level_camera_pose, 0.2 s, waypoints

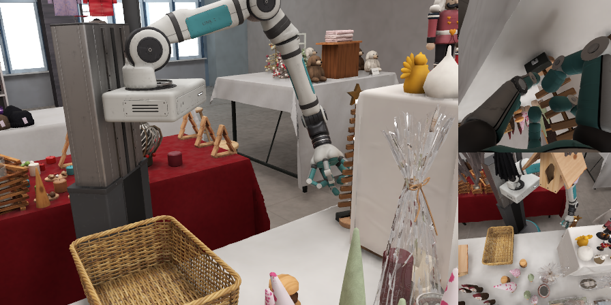R 312 490 1169, 17 81 -56, 24 -58 -77, 21, tips 0 0 146, 26 -9 109, 16 22 108, -16 22 108, -26 -8 108. Camera 558, -1 29 96, 100 4 0
R578622542517581444524442423021t500500500i500500500m500500500r500500500l500500500

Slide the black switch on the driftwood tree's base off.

R579625540517581444524442423021l500500501
